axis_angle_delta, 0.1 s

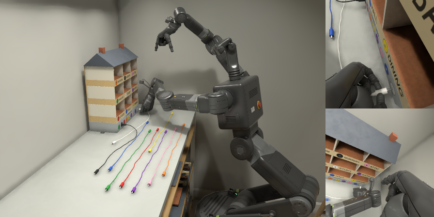R 498 82 447, 0 0 -100, 100 0 0, 72, tips 15 -12 123, 15 106 124, 6 44 74, -10 40 66, -21 39 60. L 717 50 16, 63 -15 -76, 37 -80 47, 0, tips 17 -36 107, 19 -56 109, 7 -46 62, -10 -43 54, -22 -43 50. Base. Camera -464 1467 602, 55 -78 -30, -82 -57 -1

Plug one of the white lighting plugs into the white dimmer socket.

right position: 0.0 0.0 0.0; rotation: -0.96 0.28 0.01 0.1; thumb: 0.0 0.0 0.0; index: 0.0 0.0 0.0; middle: 0.0 0.0 0.0; ring: 0.0 0.0 0.0; little: 0.0 0.0 0.1
left position: 0.7 0.3 0.1; rotation: -0.32 -0.01 -0.95 0.1; gripper: 0.0; thumb: 0.1 -1.4 -0.8; index: 0.3 1.4 -0.9; middle: 0.0 0.0 0.0; ring: 0.0 -0.1 -0.1; little: 0.0 0.0 -0.1
base: 0.0 0.0 0.0
